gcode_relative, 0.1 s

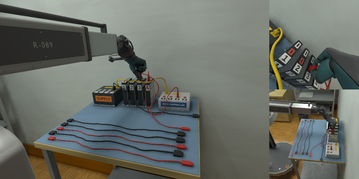R 819 -47 166, 1 -26 -97, 100 -9 4, 0, tips 12 39 120, 15 64 122, 7 32 70, -8 29 65, -17 31 56. Base. Camera 1 -329 386, 88 35 -31, 34 -94 -9

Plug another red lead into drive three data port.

G91 G1 X-0.7 Y-0.2 Z2.8 A0.1 B0.7 C0.4 S0.0
M100 (ring) -1.0 -1.0 0.0
M100 (little) 1.1 0.0 0.9
